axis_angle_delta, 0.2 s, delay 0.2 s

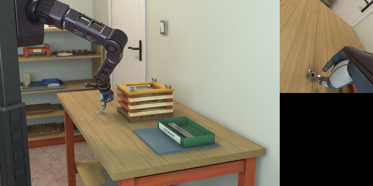R 386 -183 40, 0 0 -100, 87 49 0, 5, tips 12 26 105, 13 52 105, 5 37 62, -8 34 56, -18 33 50. Base. Camera -1029 -1426 544, 79 57 -23, 58 -81 -1

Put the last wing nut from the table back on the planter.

position: 0.1 0.0 -1.3; gripper: 0.5; thumb: 0.0 0.1 0.0; index: 0.0 -0.1 0.1; middle: 0.0 0.0 0.0; ring: 0.0 0.0 0.0; little: 0.0 0.0 0.0
base: 0.0 0.0 0.0
